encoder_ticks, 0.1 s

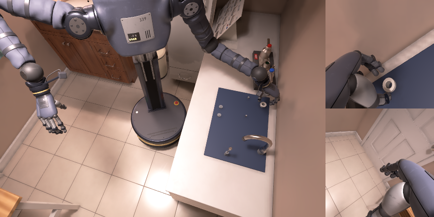R joints 22 122 -52 138 51 -23 61, 351 -409 323, 0 0 -100, 100 0 0, 96, tips 15 -12 123, 21 106 124, 4 106 125, -13 107 122, -28 104 102. L joints -8 24 32 87 5 -61 35, 375 617 62, 0 0 -100, -50 -87 0, 45, tips 15 -17 125, 24 -76 125, 6 -77 125, -10 -40 66, -22 -40 59. Torso joints 835. Base. Camera 800 0 1011, -49 3 -87, 21 97 -8
2304,3440,1454,3615,2631,1788,2744,96,15,-12,123,21,106,124,4,106,125,-13,107,122,-28,104,102,1956,2324,2412,3040,2103,1353,2441,45,15,-17,125,24,-76,125,6,-77,125,-10,-40,66,-22,-40,59,835,0,0,2048

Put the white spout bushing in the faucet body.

2304,3439,1454,3615,2631,1787,2744,96,15,-12,123,21,106,124,4,106,125,-13,107,122,-28,104,102,1963,2318,2406,3012,2094,1378,2443,45,15,-17,125,24,-77,125,6,-76,125,-10,-41,66,-22,-40,59,835,0,0,2048
